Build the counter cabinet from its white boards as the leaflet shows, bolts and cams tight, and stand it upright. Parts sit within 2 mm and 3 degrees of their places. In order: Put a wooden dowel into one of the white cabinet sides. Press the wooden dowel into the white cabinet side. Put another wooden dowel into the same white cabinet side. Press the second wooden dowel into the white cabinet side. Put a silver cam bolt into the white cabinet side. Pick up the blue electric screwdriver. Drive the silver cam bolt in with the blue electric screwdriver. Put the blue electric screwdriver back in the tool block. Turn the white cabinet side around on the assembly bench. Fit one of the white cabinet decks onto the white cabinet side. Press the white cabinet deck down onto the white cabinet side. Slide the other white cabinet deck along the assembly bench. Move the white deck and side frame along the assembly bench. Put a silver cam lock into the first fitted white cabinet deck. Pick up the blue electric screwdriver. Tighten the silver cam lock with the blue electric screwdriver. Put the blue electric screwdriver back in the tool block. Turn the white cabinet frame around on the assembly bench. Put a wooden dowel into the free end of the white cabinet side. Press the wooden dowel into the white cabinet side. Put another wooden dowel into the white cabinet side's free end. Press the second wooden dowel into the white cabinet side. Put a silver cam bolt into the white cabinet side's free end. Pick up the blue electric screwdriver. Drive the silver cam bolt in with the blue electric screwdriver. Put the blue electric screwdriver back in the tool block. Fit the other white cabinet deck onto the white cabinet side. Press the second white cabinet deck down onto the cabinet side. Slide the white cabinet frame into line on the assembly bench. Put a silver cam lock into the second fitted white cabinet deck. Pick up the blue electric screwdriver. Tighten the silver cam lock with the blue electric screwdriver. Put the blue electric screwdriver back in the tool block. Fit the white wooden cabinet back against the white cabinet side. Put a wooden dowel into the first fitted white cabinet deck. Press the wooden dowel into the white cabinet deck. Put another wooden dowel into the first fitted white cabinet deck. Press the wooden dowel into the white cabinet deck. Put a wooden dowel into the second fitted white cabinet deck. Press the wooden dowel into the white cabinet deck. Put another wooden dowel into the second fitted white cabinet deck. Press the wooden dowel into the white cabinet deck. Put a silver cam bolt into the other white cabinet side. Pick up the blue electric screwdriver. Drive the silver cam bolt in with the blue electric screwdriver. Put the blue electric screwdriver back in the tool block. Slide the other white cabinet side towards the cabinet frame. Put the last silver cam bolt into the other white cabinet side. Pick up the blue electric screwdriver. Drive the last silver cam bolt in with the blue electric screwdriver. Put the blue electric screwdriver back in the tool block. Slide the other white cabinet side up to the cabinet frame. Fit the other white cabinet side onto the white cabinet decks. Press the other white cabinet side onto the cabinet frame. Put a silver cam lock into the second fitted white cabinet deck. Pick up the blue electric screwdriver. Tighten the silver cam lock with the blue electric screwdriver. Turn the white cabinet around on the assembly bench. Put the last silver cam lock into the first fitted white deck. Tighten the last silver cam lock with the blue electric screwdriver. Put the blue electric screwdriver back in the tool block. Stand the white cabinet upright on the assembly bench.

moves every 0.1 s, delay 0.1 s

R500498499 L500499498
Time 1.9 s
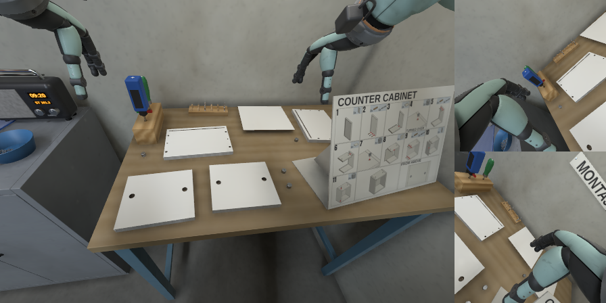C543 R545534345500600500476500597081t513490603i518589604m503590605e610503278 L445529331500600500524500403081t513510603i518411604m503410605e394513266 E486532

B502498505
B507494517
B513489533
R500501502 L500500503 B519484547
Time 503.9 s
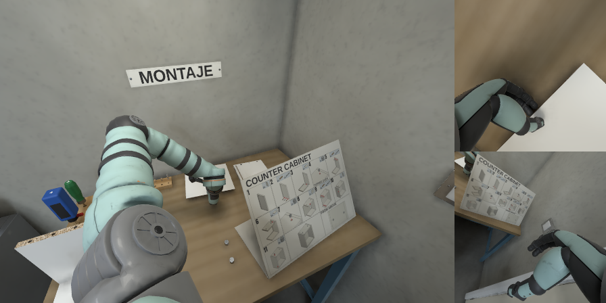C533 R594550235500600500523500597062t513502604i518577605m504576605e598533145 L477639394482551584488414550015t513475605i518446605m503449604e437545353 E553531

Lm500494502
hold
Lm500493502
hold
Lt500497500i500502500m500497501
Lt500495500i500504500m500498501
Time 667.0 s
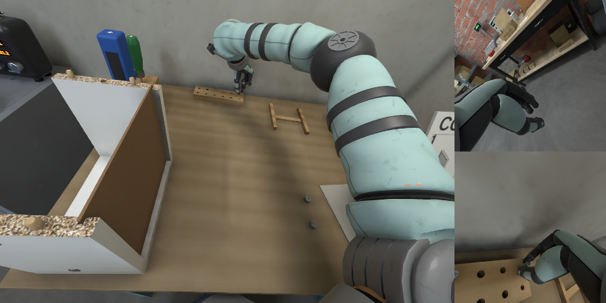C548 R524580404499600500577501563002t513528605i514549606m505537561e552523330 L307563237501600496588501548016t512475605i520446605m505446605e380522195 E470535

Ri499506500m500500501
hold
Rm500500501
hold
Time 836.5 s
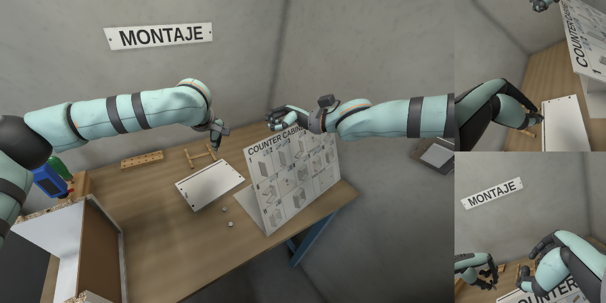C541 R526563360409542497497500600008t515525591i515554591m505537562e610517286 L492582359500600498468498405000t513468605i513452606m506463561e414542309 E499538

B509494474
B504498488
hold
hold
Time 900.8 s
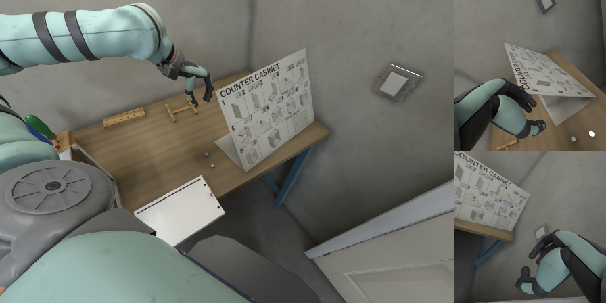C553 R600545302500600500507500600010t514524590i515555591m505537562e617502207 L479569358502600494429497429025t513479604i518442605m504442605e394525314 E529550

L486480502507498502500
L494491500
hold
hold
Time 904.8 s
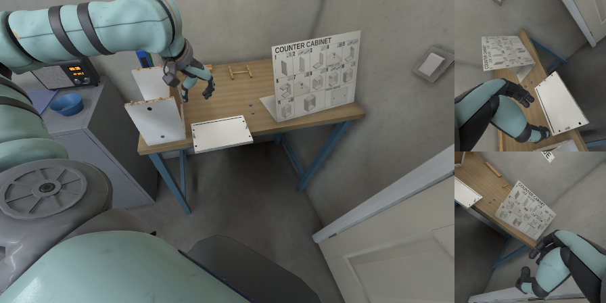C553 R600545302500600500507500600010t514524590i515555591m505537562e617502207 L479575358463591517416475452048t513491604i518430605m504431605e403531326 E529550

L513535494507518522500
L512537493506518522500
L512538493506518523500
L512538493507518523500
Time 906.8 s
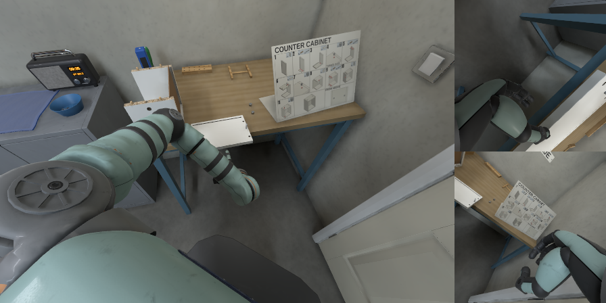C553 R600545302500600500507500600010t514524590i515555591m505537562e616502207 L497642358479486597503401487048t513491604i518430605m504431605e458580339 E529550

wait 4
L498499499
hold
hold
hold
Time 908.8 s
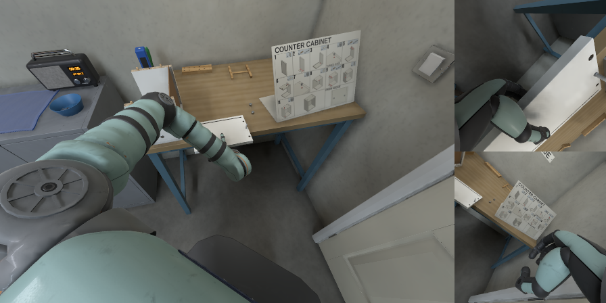C553 R600545302500600500507500600010t514524590i515555591m505537562e616502207 L492639378478487597503401487048t513491604i518430605m504431605e454570343 E529550

hold
hold
L498498501m499500500
hold
L499498501501500500500t500496500i500503500m500503500
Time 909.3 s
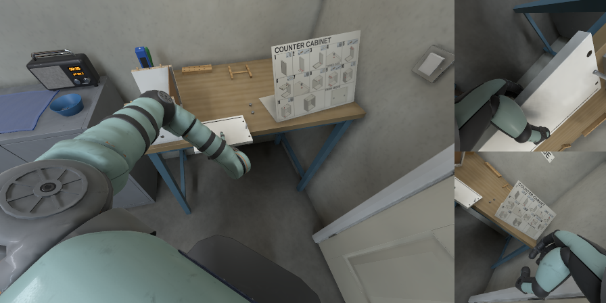C553 R600545302500600500507500600010t514524590i515555591m505537562e616502207 L491639379479487597503401487048t513491604i518430605m503430605e454569343 E529550

Lt500494500i500505500m500505500
hold
Lt500496500i500505500m500505500
Lt500496500i500505500m500504500
Lm500504500
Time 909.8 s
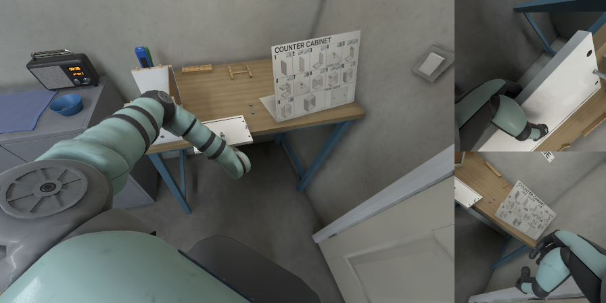C553 R600545302500600500507500600010t514524590i515555591m505537562e616502207 L492638379479487597503401487038t513485604i518435605m503436605e454569343 E529550

Lt500496500i500505500m500504500
Lt500496500i500505500m500504500
Lm500504500
Lt500496500i500504500m500504500
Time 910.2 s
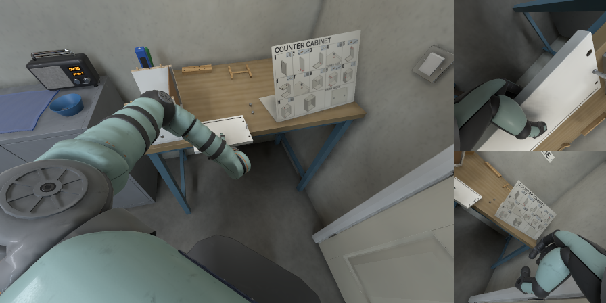C553 R600545302500600500507500600010t514524590i515555591m505537562e616502207 L492638379479486597503401487028t513481604i518440605m503441605e454569343 E529550

Lt500496500i500504500m500504500
Lt499496500i500504500m500504500
Lt499496500i500504500m500504500
Lt500496500i500504500m500504500
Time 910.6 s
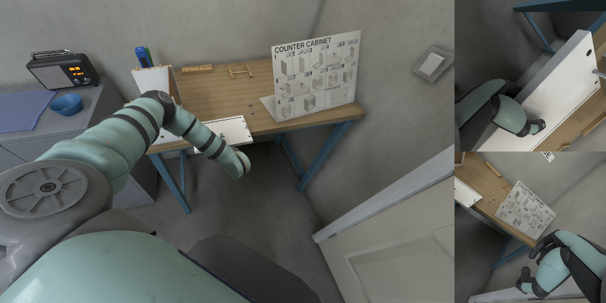C553 R600545302500600500507500600010t514524590i515555591m505537562e616502207 L492638379479486597503401487020t513477604i518444605m503445605e454569343 E529550

L499499499t500496500i500505500m500504500
Lt500496500i500505500m500499500
Li500499500
Lt501488496i500507497m500504498
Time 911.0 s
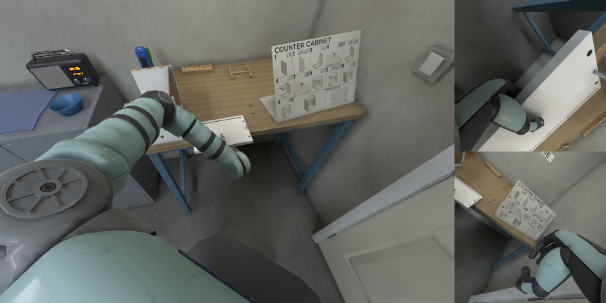C553 R600545302500600500507500600010t514524590i515555591m505537562e616502207 L491638379479486597503401487015t513473605i518447606m503446605e454570343 E529550

Lt503476490i499516494m500509497
Lt504468483i499523490m501513495
hold
hold
L499493499
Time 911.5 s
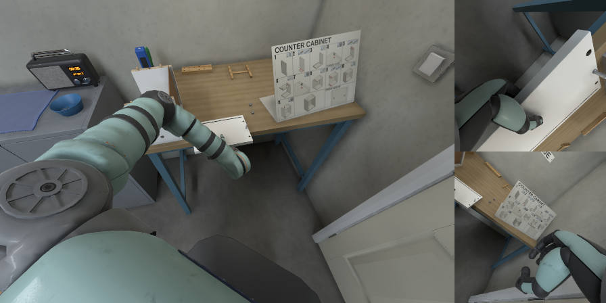C553 R600545302500600500507500600010t514524590i515555591m505537562e616502207 L491638379479486597503401487010t513471604i516449605m504448605e454569343 E529550

L499487499
L500481499
L500476497
L501472491
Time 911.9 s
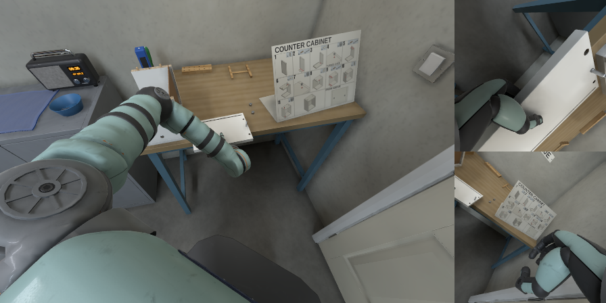C553 R600545302500600500507500600010t514524590i515555591m505537562e616502206 L491633378479487597503401487010t513471604i516448605m504448605e452565344 E529550

R499498498 L502470486
L503469484i500523489m500512495
L504468483500500499500e500486502
L505465481497501496500e496478503
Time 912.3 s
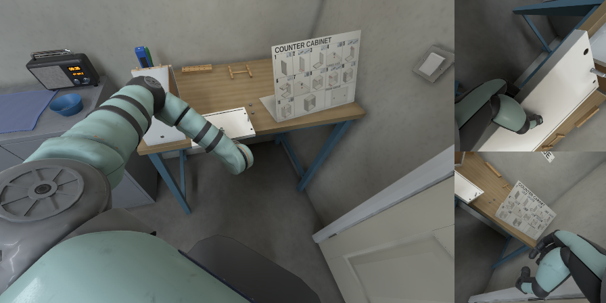C553 R600545302500600500507500600010t514524590i515555591m505537562e616502206 L493621373479487597503401488010t513471604i518448605m505448605e449559345 E529550

L505462479493502492500i498522490e488472503
L505456478488503486500e477465501
L506452477483504482500
L508450478481504480500
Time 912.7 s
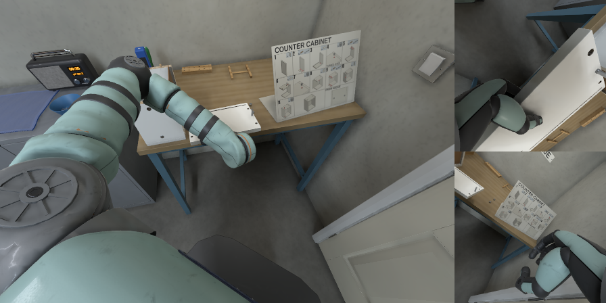C553 R600545302500600500507500600010t514524590i515555591m505537562e616502206 L495605364482506598486401503010t513471604i516448605m505448605e440544345 E529550

L509450481481503479500
L511450484480502479500
L512451486480502479500
L512451487481500478500i501523489
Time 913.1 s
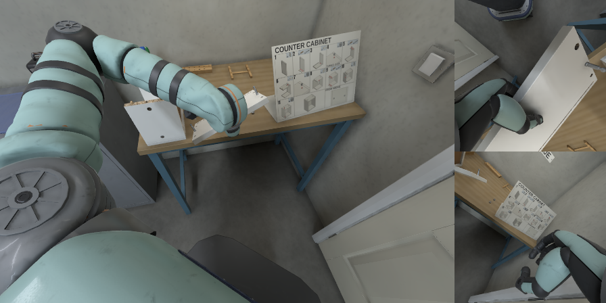C553 R600545302500600500507500600010t514524590i515555591m505537562e617502207 L500585356493539592458415533010t514471604i515448605m504449605e425530340 E529550

L512451490481499478500
L512450492481498477500
L512450494481497477500
L512451496481496477500t502470484i497521490m499513493
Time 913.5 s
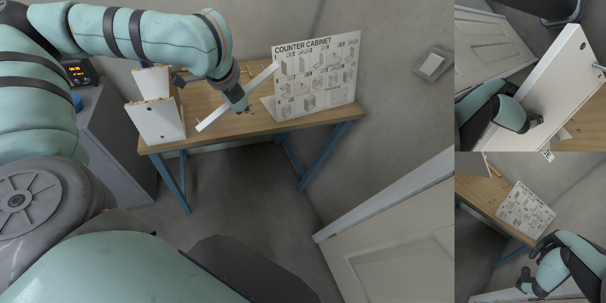C553 R600545302500600500507500600010t514524590i515555591m505537562e617502207 L506566351509564576434446553010t514471604i520449605m505448606e415524333 E529550

L512452498481495477500
L511453499482494477500
L510454501482493477500i500523489m500512494
L509455504483493476500
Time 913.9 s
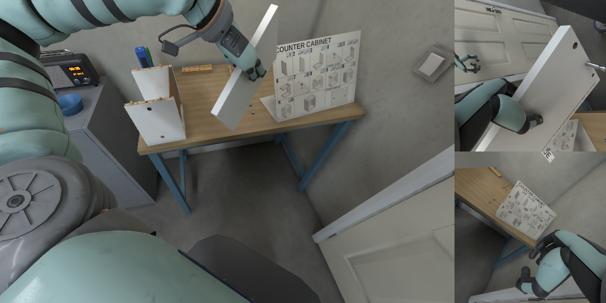C553 R600545302500600500507500600010t514524590i515555591m505537562e617502207 L511547350527577557418487556010t514471604i515448605m503449605e411523330 E529550

L509456505484492476500
L507457507485491476500
L506459508486491476500e493500495
L504462510487491475500e493501495
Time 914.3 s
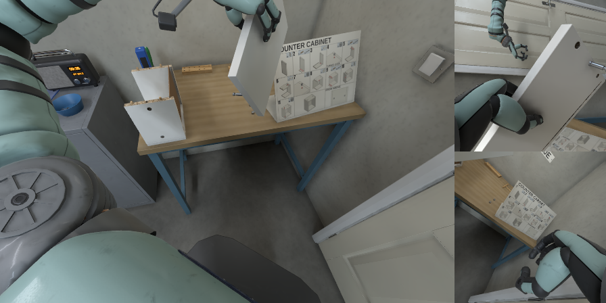C553 R600545302500600500507500600010t514524590i515555591m505537562e617502206 L516529353549576543415530544010t514471604i518448605m503449605e408523328 E529550

L503462512488491475500e494502496
L501464514489490475500t502470485i498522490
L499467515490490474500
L497471517491490474500
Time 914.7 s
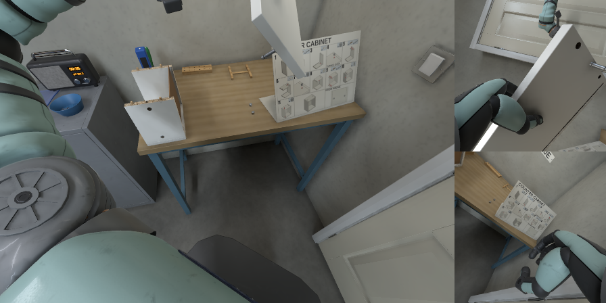C553 R600545302500600500507500600010t514524590i515555591m505537562e617502207 L518513359569562538428566523010t513471604i519449605m503449605e406524326 E529550

L495474518493491474500
L493478519495491475500t503469484i496519491
L492483521496492475500
L489490523497493475500
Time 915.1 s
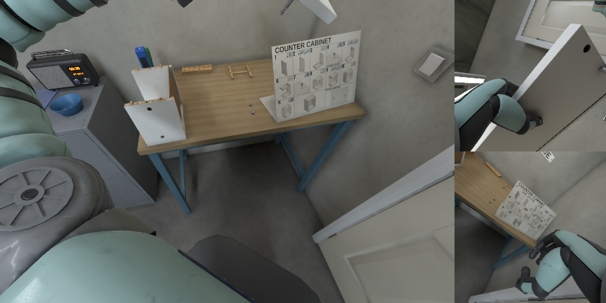C553 R600545302500600500507500600010t514524590i515555591m505537562e617502207 L516502368582537543456590507010t512472604i523451605m503448605e404526326 E529550

L486498527498493475500t506469484i492515493m501513493
L483508529499493475500
L481520529500494478500t511468484i493512494m501516492
L481535525501496484500t512469484i495515492
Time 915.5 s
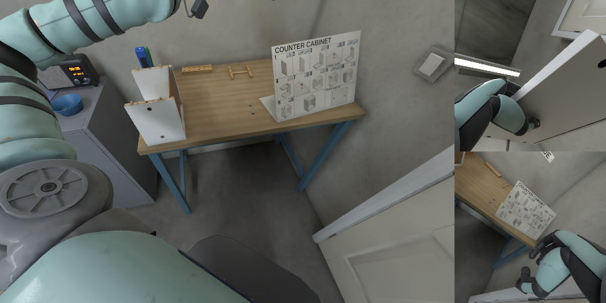C553 R600545302500600500507500600010t514524590i515555591m505537562e617502207 L510503381586508550491600501009t507471603i521452605m504447606e405538329 E529550

L483547520501498491500
L488554514500500496500i497518491
L493555508
L496547503t509469484i501521490m499512494e502521501
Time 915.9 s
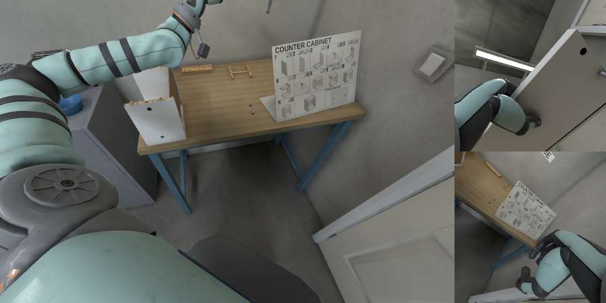C553 R600545302500600500507500600010t514524590i515555591m505537562e617502206 L503525389585497552503600501010t512472604i516449605m505450605e404550329 E529550

L499534500e504516502
L500517499t503469484m500508496e502509501
L501504498e503504502
Lt498469484i502522489m500504498e501500501
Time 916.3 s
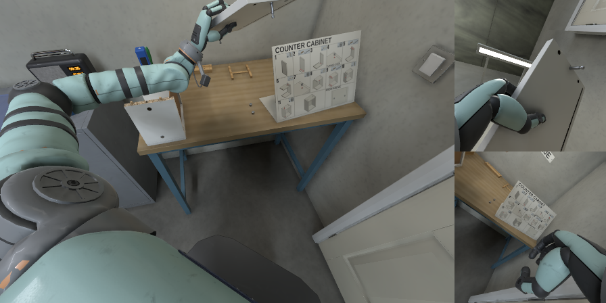C553 R600545302500600500507500600010t514524590i515555591m505537562e617502206 L502538390585497552503600501008t519472604i514449605m504454603e404554329 E529550

hold
hold
L500497498501500499500t497469484
Lm501508496
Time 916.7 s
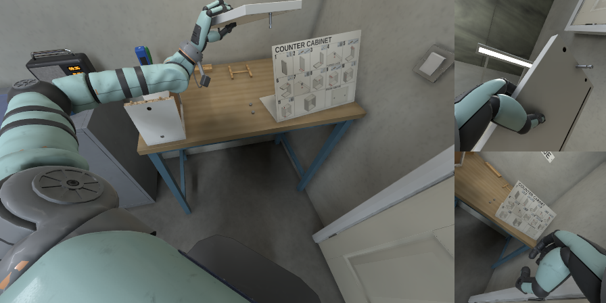C553 R600544302500600500507500600010t514524590i515555591m505537562e617502206 L502538390585497552503600501009t515471604i518448605m503451605e405554329 E529550

hold
Lt504470485m501511494 B499502499
B496506498
Li498521490m501514493 B492511496
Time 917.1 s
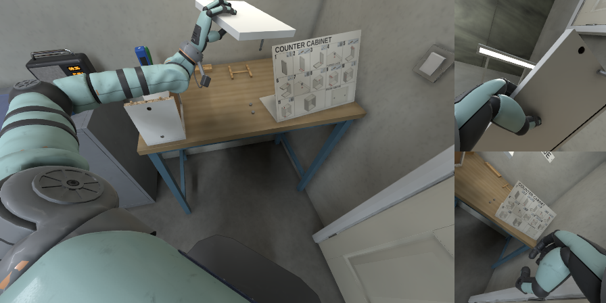C553 R599545302500600500507500600010t514524590i515555591m505537562e615502206 L502538390585497552503600501010t510471603i518449605m503448606e403554329 E529550

B488517493
B484523490
B480529488
B477534487
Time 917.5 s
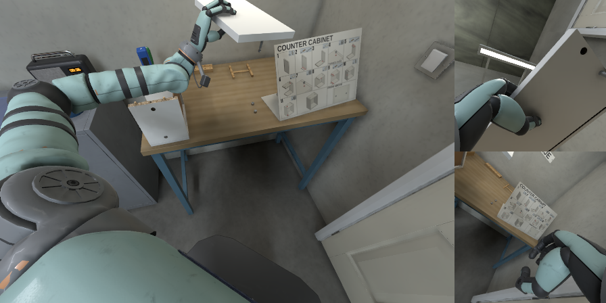C553 R599545301500600500507500600010t514524590i515555591m505537562e613502205 L502537390585497552503600501010t510471604i519450605m504448605e401554329 E529550

Lt508470485 B474539485
B471543483
B468547481
B466551480
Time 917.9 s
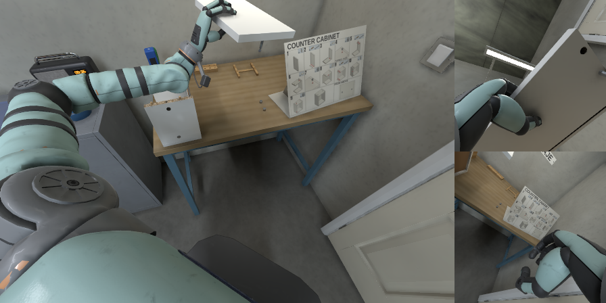C553 R599545301500600500507500600010t514524590i515555591m505537562e612502205 L502538390585497552503600501010t511471604i519450605m504448605e401554330 E529550

B464554479
B463555478
B462557477
B461559477
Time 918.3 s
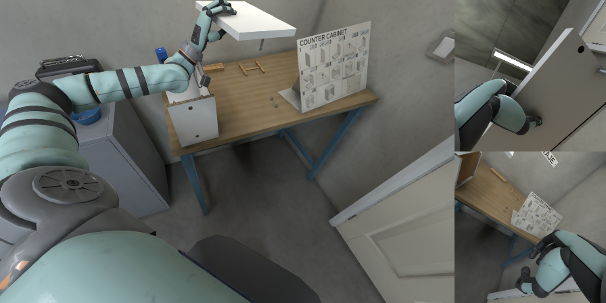C553 R600544302500600500507500600010t514524590i515555591m505537562e613502205 L502537390585497552503600501010t511471604i519450605m504449605e402554330 E529550

B460560477
B460560476
Lt508470485 B461559476
B461557477
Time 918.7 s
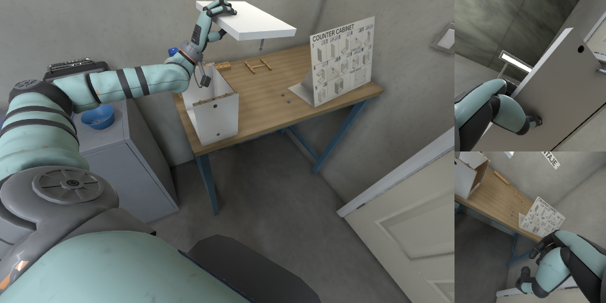C553 R600544302500600500507500600010t514524590i515555591m505537562e613502205 L502538390585497552503600501010t511471604i519450605m504449605e402554330 E529550

B463555478
B464553479
B466550480
B468547482
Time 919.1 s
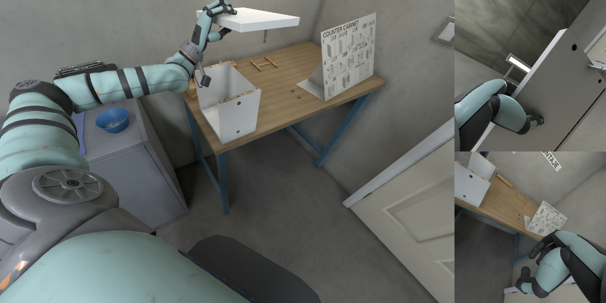C553 R600544302500600500507500600010t514524590i515555591m505537562e614502205 L502538390585497552503600501010t515472604i518449605m504451604e403554330 E529550

Lm500510495 B471543483
B474539485
B477534486
Lt502469485m500509495 B481528489
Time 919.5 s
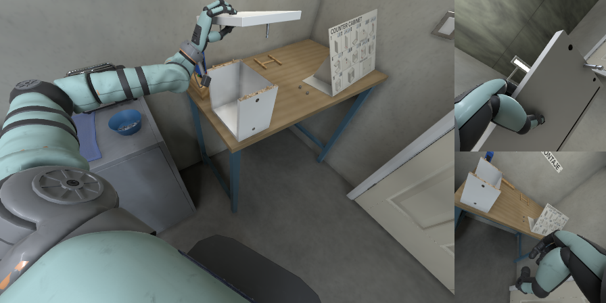C553 R600544302500600500507500600010t514524590i515555591m505537562e616502206 L503538390585497552503600501010t516472604i518449605m504451604e404554330 E529550

B485523491
B488518493
B492512495
B496506498
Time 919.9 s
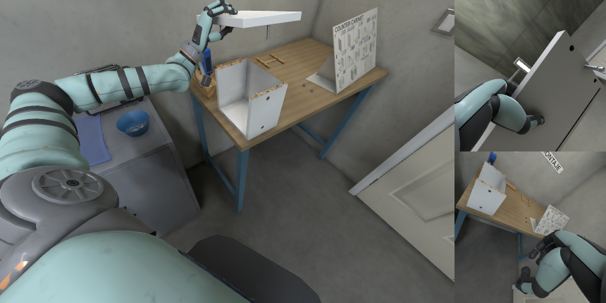C553 R600544302500600500507500600010t514524590i515555591m505537562e617502206 L503538390585497552503600501010t515472604i518449605m503451604e405554330 E529550

hold
hold
hold
Lt502469484
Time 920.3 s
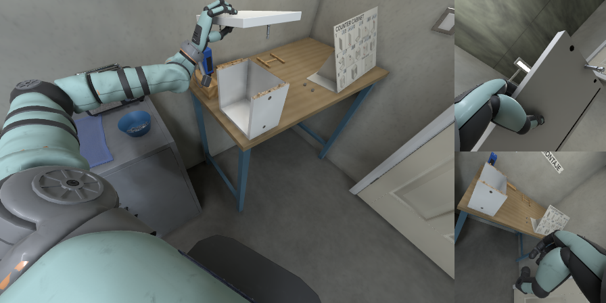C553 R600545302500600500507500600010t514524590i515555591m505537562e617502206 L503538390585497552503600501010t515472604i518449605m503451604e405554329 E529550

hold
hold
hold
hold
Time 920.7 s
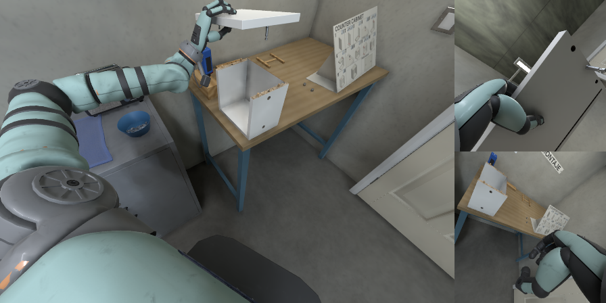C553 R600544302500600500507500600010t514524590i515555591m505537562e617502206 L502538390585497552503600501010t514472604i518449605m503451604e405554329 E529550

hold
hold
hold
L503501503t502469485
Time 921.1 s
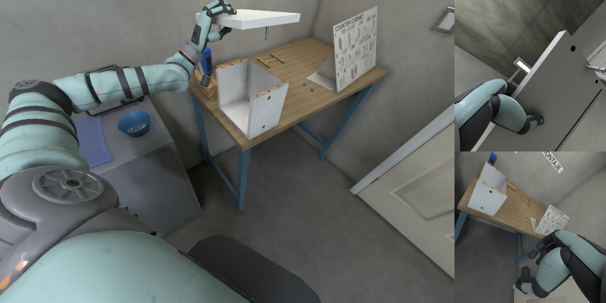C553 R600544302500600500507500600010t514524590i515555591m505537562e617502206 L502538390585497552503600501010t514472604i518449605m503451604e404554329 E529550

L507506510
L511515517501499499500
L513524521
L514528521
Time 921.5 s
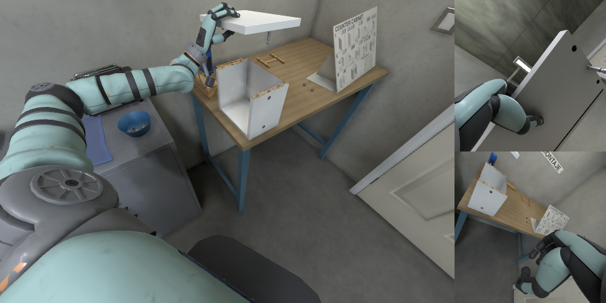C553 R600544302500600500507500600010t514524590i515555591m505537562e617502207 L506543396585496553504600502010t513472604i518449605m503450604e412561334 E529550

L513529520
L512530518501499500500
L511529516
L508525511
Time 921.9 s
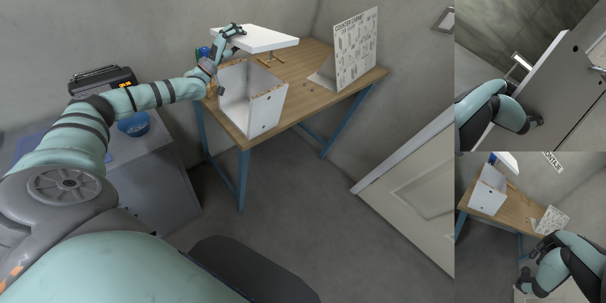C553 R599544301500600500507500600010t514524590i515555591m505537562e617502206 L512557405585495553504600503010t513472604i518449605m503450605e423569337 E529550

L505519506
L502510501
L500501499
hold
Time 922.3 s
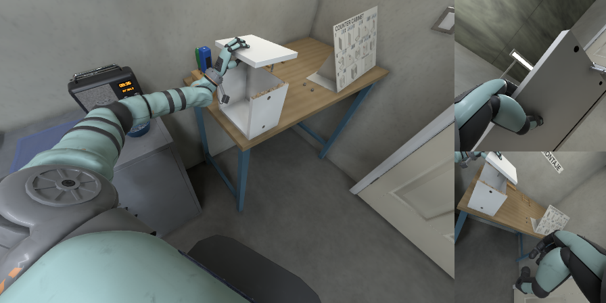C553 R599544301500600500507500600010t514524590i515555591m505537562e616502206 L514565408584496553503600503010t513472604i518449605m503450605e427572337 E529550

hold
hold
hold
L500497498
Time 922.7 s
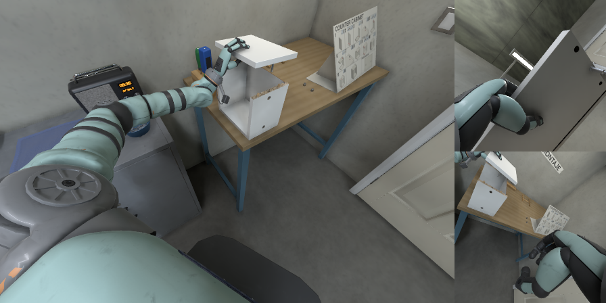C553 R600544301500600500507500600010t514524590i515555591m505537562e617502206 L514565408584496554503600503010t513472604i518449605m503450605e427572338 E529550

L500496498
hold
hold
hold
